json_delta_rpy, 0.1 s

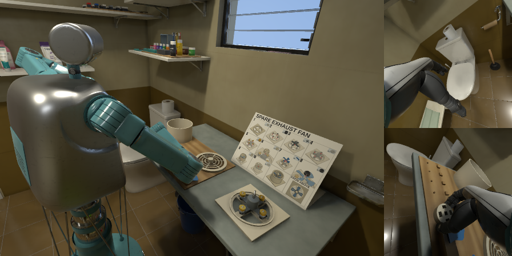R 414 -44 25, 0 0 -100, 85 53 0, 51, tips 15 13 125, 24 80 126, 6 79 126. L 366 446 157, 0 0 -100, -91 -42 0, 96, tips 15 12 123, 21 -106 124, 4 -106 125. Base. Camera -194 -767 627, 69 59 -42, 66 -75 4

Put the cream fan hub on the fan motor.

{"right": {"grip": 0.36, "thumb": {"thumb_x": -0.1, "thumb_y": 7.8, "thumb_z": 0.1}, "index": {"index_x": 0.1, "index_y": -2.2, "index_z": -0.9}, "middle": {"middle_x": 0.0, "middle_y": -3.0, "middle_z": -0.8}}}
